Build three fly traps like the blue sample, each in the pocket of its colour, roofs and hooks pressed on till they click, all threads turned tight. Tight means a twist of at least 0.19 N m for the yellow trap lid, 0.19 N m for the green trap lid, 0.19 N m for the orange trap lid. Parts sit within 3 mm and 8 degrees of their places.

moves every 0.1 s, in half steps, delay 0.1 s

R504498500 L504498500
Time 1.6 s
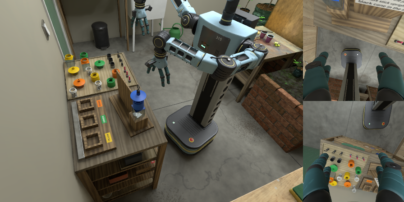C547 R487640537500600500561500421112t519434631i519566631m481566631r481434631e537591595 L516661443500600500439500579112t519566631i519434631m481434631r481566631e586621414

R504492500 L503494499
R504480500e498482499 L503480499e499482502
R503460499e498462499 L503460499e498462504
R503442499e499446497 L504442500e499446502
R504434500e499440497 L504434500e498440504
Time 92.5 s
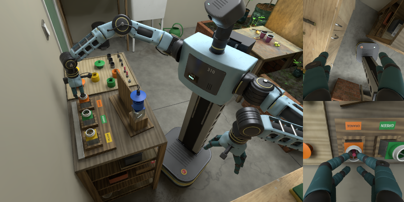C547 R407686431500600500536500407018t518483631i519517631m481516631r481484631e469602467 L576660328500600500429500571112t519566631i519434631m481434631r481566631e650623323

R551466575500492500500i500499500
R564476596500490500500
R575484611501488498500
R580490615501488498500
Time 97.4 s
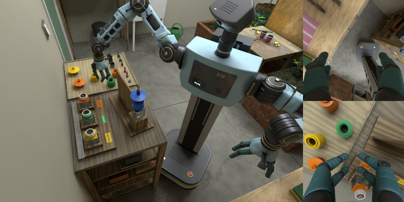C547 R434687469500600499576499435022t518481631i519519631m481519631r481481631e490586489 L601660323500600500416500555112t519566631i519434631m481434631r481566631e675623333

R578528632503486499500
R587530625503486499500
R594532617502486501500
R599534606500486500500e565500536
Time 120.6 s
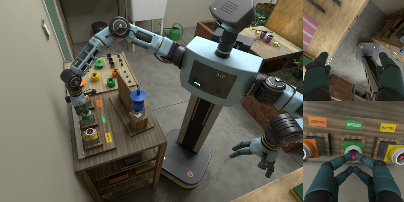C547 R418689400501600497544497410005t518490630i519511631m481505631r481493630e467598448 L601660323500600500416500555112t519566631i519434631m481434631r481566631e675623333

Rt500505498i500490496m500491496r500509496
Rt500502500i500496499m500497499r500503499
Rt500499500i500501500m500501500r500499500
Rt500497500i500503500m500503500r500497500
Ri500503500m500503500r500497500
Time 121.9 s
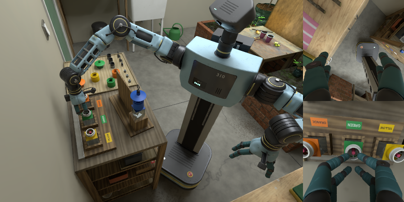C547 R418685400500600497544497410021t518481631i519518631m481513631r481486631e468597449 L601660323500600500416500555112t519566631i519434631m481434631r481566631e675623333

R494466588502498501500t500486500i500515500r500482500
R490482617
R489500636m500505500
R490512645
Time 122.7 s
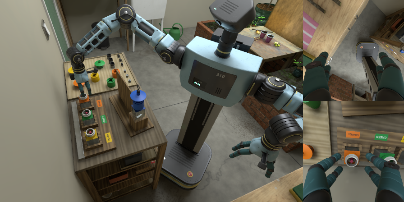C547 R415683435500600497545497411055t518464631i519536631m481536631r481465631e473595473 L601660323500600500416500555112t519566631i519434631m481434631r481566631e675623333

R490526650
R490526650504498500500
R489526651
R489526651
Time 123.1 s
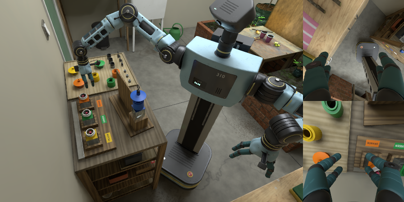C547 R413687458501600498546498411055t518464631i519536631m481536631r481464631e477596481 L601660323500600500416500555112t519566631i519434631m481434631r481566631e675623333

R490528650504498502500
R489532647
R491534637504498502500
R492536624
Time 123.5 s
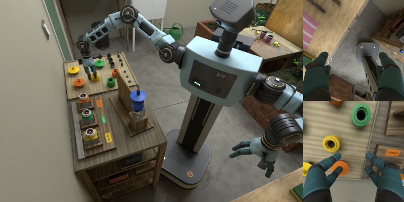C547 R411692481500600498547498412055t518464631i519536631m481536631r481464631e478599486 L601660323500600500416500555112t519566631i519434631m481434631r481566631e675623333

R494534599
R495530574
R498526547
R501524529
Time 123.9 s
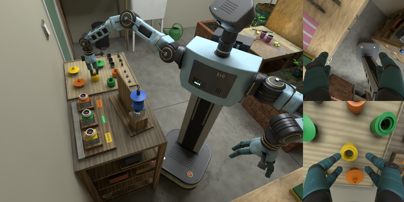C547 R410697496501600499547499412055t518464631i519536631m481536631r481464631e477606488 L601660323500600500416500555112t519566631i519434631m481434631r481566631e675623333

R502522516
R501518509
R502512505
hold
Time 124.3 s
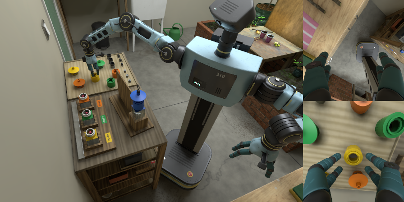C547 R410701499500600499547499412055t518464631i519536631m481536631r481464631e476609489 L601660323500600500416500555112t519566631i519434631m481434631r481566631e675623333

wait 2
R503498499
hold
R503502499
R502520501
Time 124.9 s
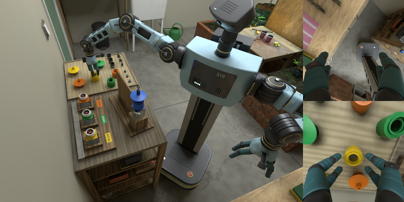C547 R410702499500600500547500412055t518464631i519536631m481536631r481464631e476609488 L601660323500600500416500555112t519566631i519434631m481434631r481566631e675623333

R502540501
R502550501
R502548501t500505500i500495500m500495500r500505500
R502536501
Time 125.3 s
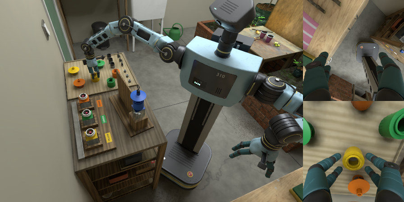C547 R410708499500600500547499412055t518464631i519536631m481536631r481464631e475613488 L601660323500600500416500555112t519566631i519434631m481434631r481566631e675623333

R504522500t500505500i500495500m500495500r500505500
Rt500505500i500495500m500495500r500505500
Rt500505500i500495500m500495500r500505500
Rt500509498i500486497m500486497r500513497
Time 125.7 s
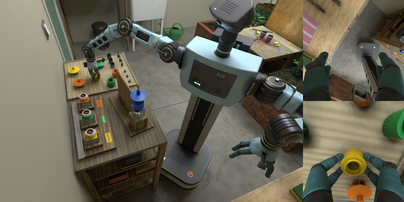C547 R410711498500600500547500412044t518470631i519530631m481530631r481470631e474616488 L601660323500600500416500555112t519566631i519434631m481434631r481566631e675623333

Rt500520494i500468488m500469488r500531489
Rt500529488i500456477m500456477r500543478
R502498501t500525491i500461482m500462482r500538483
Rt500521493i500466486m500467486r500533486
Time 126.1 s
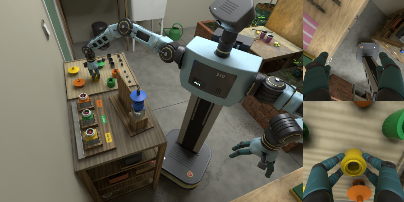C547 R410712498500600500547500412037t519473630i519527630m481527631r481474630e474616488 L601660323500600500416500555112t519566631i519434631m481434631r481566631e675623333

Rt499518494i500470488m500470488r500529488
Rt499516495i500473490m500473490r500526490
Rt499515496i500474491m500474491r500525491
R503496499500496500500i500475492m500475492r500524492
R508480492500482500500
R517464479500462500500m500476492
R532452455500442500500
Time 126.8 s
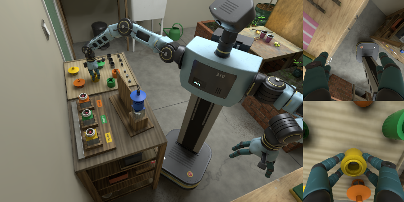C547 R410711498500600500549500413038t519473630i519527631m481527631r481473630e474615488 L601660323500600500416500555112t519566631i519434631m481434631r481566631e675623333

R546448430500424500500
R556452411500410500500
R562456398500398500500t499514497i500476492r500523493
R560462393500390500500e531450509
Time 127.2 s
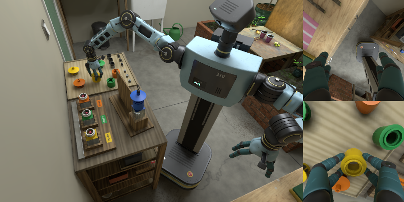C547 R416704489500600500577500436038t519473630i519527631m481527631r481473630e478604489 L601660323500600500416500555112t519566631i519434631m481434631r481566631e675623333

R559464388498382499500
R556466387498376499500t500514496
R552466385498370499500m500477492
R548468384500366500500i500477493r500522493
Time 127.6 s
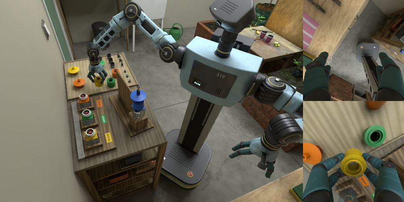C547 R424698472500600500600500492039t519473630i519527631m481527631r481473631e483597490 L601660323501600500416500555112t519566631i519434631m481434631r481566631e674623333

R544470382500362500500
R541470380501358498500
R536470381501356498500m501478493
R532470381498354499500
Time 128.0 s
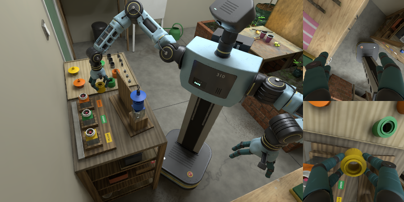C547 R431694454500600501579500561038t519473630i519527631m481527631r481473631e483596490 L601660323500600500416500555112t519566631i519434631m481434631r481566631e674623333

R528470380498354499500
R524470378498354499500
R521470377498354499500
R516470377498356499500
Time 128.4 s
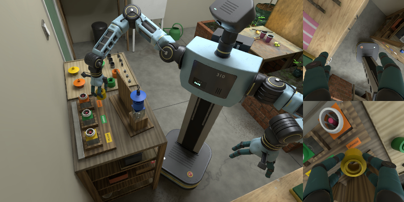C547 R435689434500600501512499599038t519473630i519527631m481527631r481473631e479602488 L601660323500600500416500555112t519566631i519434631m481434631r481566631e675623333

R514470378498358499500
R509470378498362499500
R505470379498368499500e456688417
R500472381497374501500
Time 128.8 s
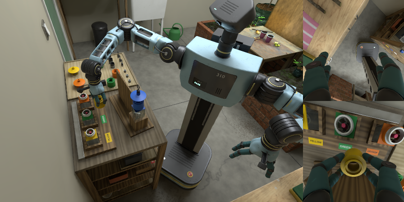C547 R437685415500600501438500579038t519473630i519527631m481527631r481473631e471619483 L601660323500600500416500555112t519566631i519434631m481434631r481566631e675623333

R497472376499376502500
R497474371499380502500e478576355
R495474370501386503500e481530358
R491478375501394503500e486500367
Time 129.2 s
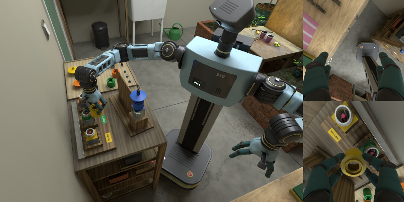C547 R436681396501600500403501523038t519473630i519527631m481527631r481473631e466642465 L601660323500600500416500555112t519566631i519434631m481434631r481566631e675623333

R487482384499402502500
R487492406499418502500
R489500428498434504500t499513497i501477493m501478493r501522493
R493508454498458504500i501477493m501478493r501522493
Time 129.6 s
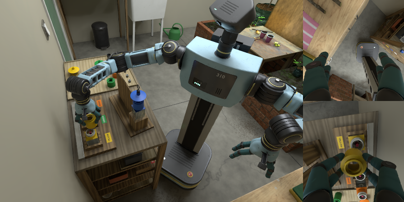C547 R434678378502600501405502469038t519473630i519527631m481527631r481473631e464643445 L601660322500600500416500555112t519566631i519434631m481434631r481566631e675623333

R496512472i501477493m501478493r501522493
R497516486i501478493m501478493r501522493
R498516495i501478493m501478493r501522493
Ri501478493m501478493r501522493
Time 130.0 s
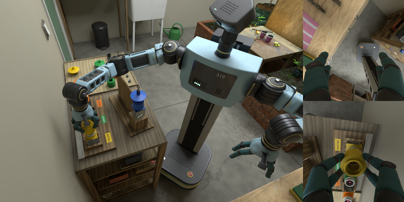C547 R433680371500600500412500453039t519473630i519527631m481527631r481473631e464642439 L601660323500600500416500555112t519566631i519434631m481434631r481566631e675623333

R500506500i501478493m501478493r501522493
R502502501i501478493m501478493r501522493
Ri501478493m501478493r501522493
Ri502478493m502478493r502522493
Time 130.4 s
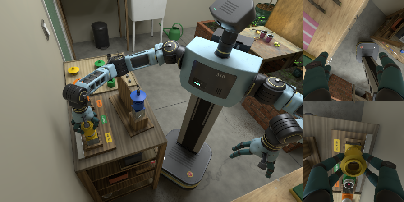C547 R433681371500600500412500452039t519473630i519527631m481527631r481473631e465643439 L601660323500600500416500555112t519566631i519434631m481434631r481566631e675623333

Ri502478493m502478493r502522493
Ri502478493m502478493r502522493
R506500502i502478493m502478493r502522493
R508502501i502478493m502478493r502522493
R508506501i502478493m502478493r502522493
R506510502i502478493m502478493r502522493
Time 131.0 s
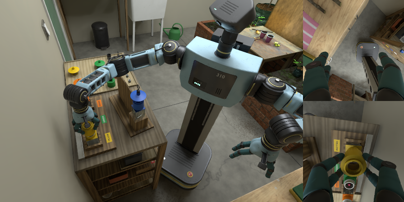C547 R433682371500600500412500452039t519473630i519527631m481527631r481473631e465643439 L601660323500600500416500555112t519566631i519434631m481434631r481566631e675623333

R504512502i502478493m502478493r502522493
R501514503i502478493m502478493r502522493
R501514503i502478493m502478493r502522493
R501514503i502478493m502478493r502522493
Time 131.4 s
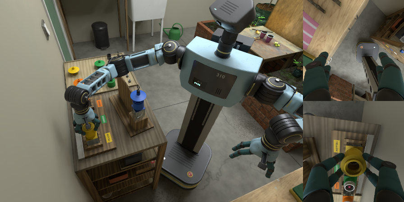C547 R434684371500600500412500452039t519473630i519527631m481527631r481473631e465644439 L601660323500600500416500555112t519566631i519434631m481434631r481566631e675623333

R501512503i502478493m502478493r502522493
R502510501i502478493m502478493r502522493
R502510501i502478493m502478493r502522493
R502510501i502478493m502478494r502522493
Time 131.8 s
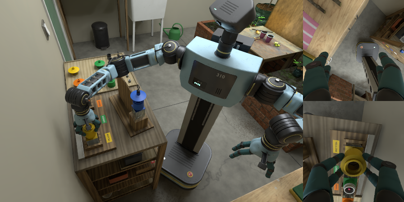C547 R434686371500600500412500452039t519473630i519527631m481527631r481473631e465644440 L601660323500600500416500555112t519566631i519434631m481434631r481566631e675623333

R501510503i502478493m502478494r502522493
R501510503i502478493m502478493r502522493
R501498503i502478493m502478493r502522493
Ri502478493m502478493r502522493
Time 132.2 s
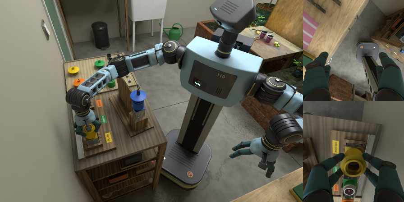C547 R434687371500600500412500452038t519473630i519527631m481527631r481473631e465645440 L602660323500600500416500555112t519566631i519434631m481434631r481566631e675623333

Ri502478493m502478493r502522493
Ri502478493m502478493r502522493
Ri502478493m502478493r502522493
Ri502478493m502478493r502522493
R502500501500506500500i502478493m502478493r502522493
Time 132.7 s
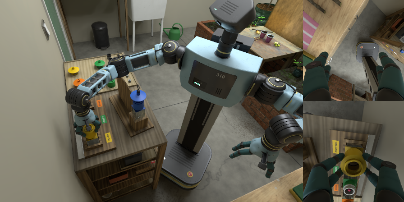C547 R434687371500600500412500452039t519473630i519527631m481527631r481473631e465645440 L601660323500600500416500555112t519566631i519434631m481434631r481566631e675623333

R502500501500544500500i502478493m502479493r502521493
R502500501500586500500i502478493m502479493r502521493
R501500503500620500500i502478493m502479493r502521493
R501502503500638500500i502478493m502478493r502522493
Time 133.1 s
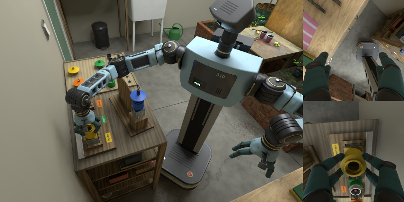C547 R434687371500600500403500477039t519473630i519527631m481527631r481473631e465645440 L601660323500600500416500555112t519566631i519434631m481434631r481566631e675623333

R501502503500644500500i502478493m502478493r502522493
R501502503500646500500i502478493m502478493r502522493
R501500503500648500500i502478493m502478493r502522493e508518492
R501500503499648502500i502478493m502478493r502522493
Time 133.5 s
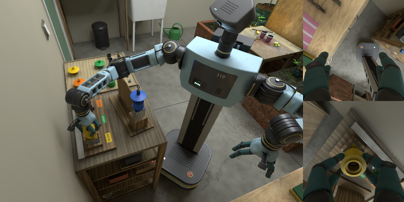C547 R434687371500600500414500551039t519473630i519527631m481527631r481473631e466646439 L601660323500600500416500555112t519566631i519434631m481434631r481566631e675623333

R501500503499648502500i502478493m502478493r502522493
R502500501500648500500i502478493m502478493r502522493
R502500501500648500500i502478493m502478493r502522493
R501502503500648500500i502478493m502478493r502522493
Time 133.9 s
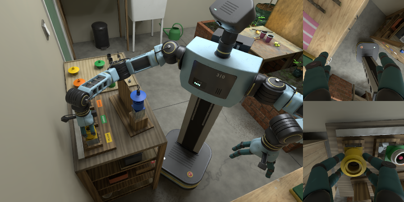C547 R434687371500600500476500597039t519473630i519527631m481527631r481473631e467649438 L601660323500600500416500555112t519566631i519434631m481434631r481566631e675623333

R502502501500648500500i502478493m502479494r502522493
R502502501500646500500i502478493m502479494r502522493
R501500503500646500500i502478493m502478494r502522493e502500496
R501500503500648500500i502478493m502478493r502522493
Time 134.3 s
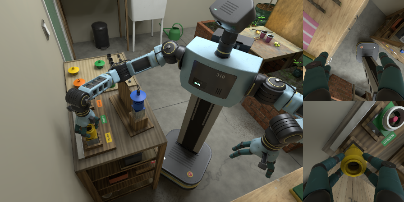C547 R434687371500600500553500585039t519473630i519527631m481527631r481473631e467651437 L601660323500600500416500555112t519566631i519434631m481434631r481566631e675623333

R501500503500648500500i502478493m503478493r502522493
R501502503500648500500i503478493m503479493r503522493e499498497
R501502503500648500500i503478493m503479493r503522493
R501500503500648500500i503478493m503479494r503522493
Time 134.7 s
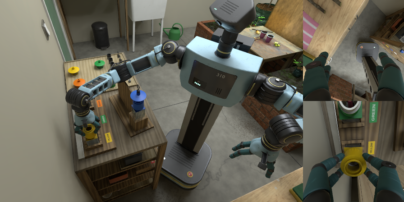C547 R434687371500600500598500522039t519473630i519527631m481527631r481473631e468651437 L601660323500600500416500555112t519566631i519434631m481434631r481566631e675623333

R501500503500648500500i503478493m503479494r503522493e498496499
R502502501500646500500i503478493m503478494r503522493
R502502501500646500500i503478493m503478494r503522493
R501502503500648500500i503478493m503479493r503522493e499498497
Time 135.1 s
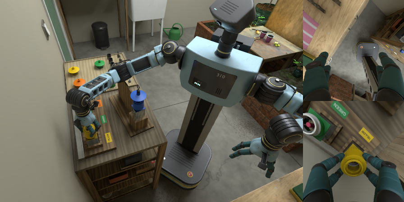C547 R434687371500600500584500445039t519473630i519527631m481527631r481473631e468651437 L601660323500600500416500555112t519566631i519434631m481434631r481566631e675623333

R501500503500648500500i503478493m503479493r503522493
R501502503498644499500t499510497i502483495m502484495r502516495
R501502503498628499500t500503499i501494499m501494499r501506499
R503500503498604499500t500499500i500501500m500501500r500499500
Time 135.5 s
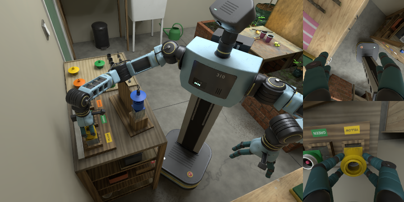C547 R434688371500600500521500402039t519473630i519528631m481528631r481473631e468651437 L601660323500600500416500555112t519566631i519434631m481434631r481566631e675623333

R504500502500568500500t500497500i500503500m500503500r500497500
R504502502501538498500t500496500i500504500m500504500r500496500
R497502501500496500500
hold
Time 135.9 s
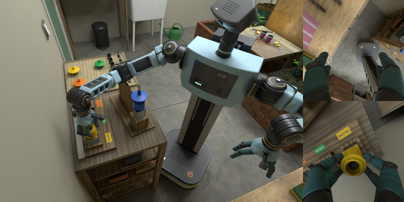C547 R434687371499600500484500401046t519469630i519531631m481531631r481469631e468652437 L602660323500600500416500555112t519566631i519434631m481434631r481566631e675623333

hold
R495502502500486500500
hold
R495502502500502500500
